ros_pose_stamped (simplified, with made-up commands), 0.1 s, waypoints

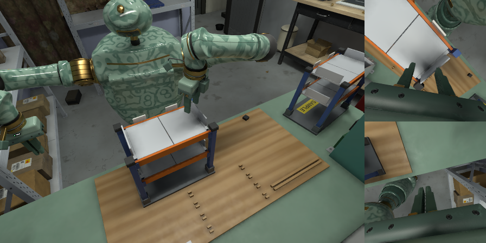R 392 -380 292, 0 1 -100, 25 -97 -1, 4. L 387 157 374, -5 -8 -100, -73 68 -2, 47. Base. Camera 883 43 813, -69 11 -71, 20 98 -5
right_pose: {position: {x: 0.3925, y: -0.3799, z: 0.2919}, orientation: {x: -0.992, y: -0.126, z: -0.001, w: 0.003}}
right_gripper: {position: 0.0043}
left_pose: {position: {x: 0.3866, y: 0.1567, z: 0.3738}, orientation: {x: 0.398, y: -0.916, z: 0.026, w: 0.036}}
left_gripper: {position: 0.0466}
base: {forward: 0.0000, left: 0.0000, turn_left: 0.000}

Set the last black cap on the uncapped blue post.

right_pose: {position: {x: 0.3921, y: -0.3794, z: 0.2920}, orientation: {x: -0.992, y: -0.126, z: -0.005, w: -0.001}}
right_gripper: {position: 0.0071}
left_pose: {position: {x: 0.3378, y: 0.2365, z: 0.3731}, orientation: {x: 0.490, y: -0.869, z: 0.034, w: 0.051}}
